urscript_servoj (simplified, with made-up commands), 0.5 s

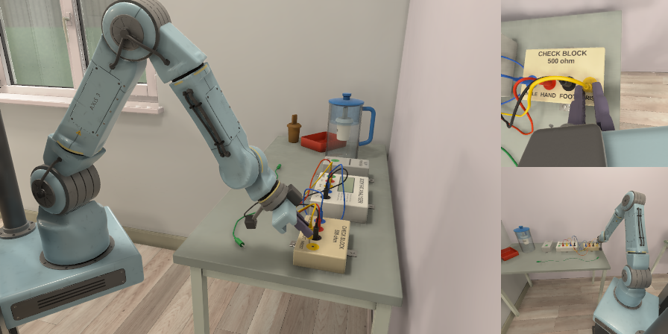R joints 57 30 19 124 20 -22 -16, 474 -355 864, 56 -43 -71, -62 -79 -1, 11. Torso joints 425. Base. Camera -16 -880 1268, 51 78 -35, 84 -55 0
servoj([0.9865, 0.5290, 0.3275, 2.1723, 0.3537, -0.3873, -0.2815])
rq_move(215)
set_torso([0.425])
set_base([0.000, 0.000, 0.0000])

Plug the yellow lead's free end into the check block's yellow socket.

servoj([0.9792, 0.5568, 0.3226, 2.1487, 0.3538, -0.3912, -0.2815])
rq_move(255)
set_base([0.000, 0.000, -0.0001])
